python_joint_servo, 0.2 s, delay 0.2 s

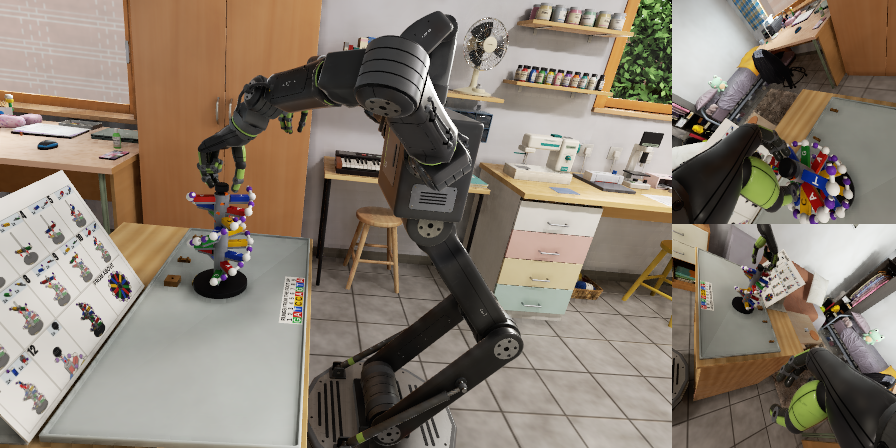R joints 97 90 -68 118 112 -79 -13, 358 -334 308, 0 0 -100, 71 70 0, 32, tips 15 23 124, 24 70 126, 6 70 125, -10 40 66, -21 39 60. L joints 136 46 -132 113 95 -43 36, 487 166 261, 0 0 -100, -89 45 0, 39, tips 15 -20 124, 23 -73 125, 6 -74 125, -10 -40 66, -22 -39 60. Torso joints 390. Base. Camera 322 1056 547, -9 -92 -37, -99 5 11
right.servo_j([1.686, 1.568, -1.195, 2.057, 1.960, -1.375, -0.221])
right.gripper.move(0.032)
right.move_thumb(0.015, 0.023, 0.124)
right.move_index(0.024, 0.070, 0.126)
right.move_middle(0.006, 0.070, 0.125)
right.move_ring(-0.010, 0.040, 0.066)
right.move_little(-0.021, 0.039, 0.060)
left.servo_j([2.377, 0.810, -2.303, 1.970, 1.655, -0.744, 0.635])
left.gripper.move(0.039)
left.move_thumb(0.015, -0.020, 0.124)
left.move_index(0.023, -0.073, 0.125)
left.move_middle(0.006, -0.074, 0.125)
left.move_ring(-0.010, -0.040, 0.066)
left.move_little(-0.022, -0.039, 0.060)
torso.move(0.390)
base.move(0.000, 0.000, 0.000)

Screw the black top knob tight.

right.servo_j([1.685, 1.570, -1.197, 2.058, 1.960, -1.372, -0.223])
right.move_index(0.024, 0.071, 0.126)
right.move_ring(-0.010, 0.040, 0.065)
right.move_little(-0.021, 0.039, 0.059)
left.servo_j([2.304, 0.644, -2.167, 2.012, 1.382, -1.212, 1.611])
left.move_thumb(0.015, -0.019, 0.124)
left.move_index(0.023, -0.074, 0.125)
left.move_ring(-0.010, -0.041, 0.066)
left.move_little(-0.021, -0.039, 0.059)
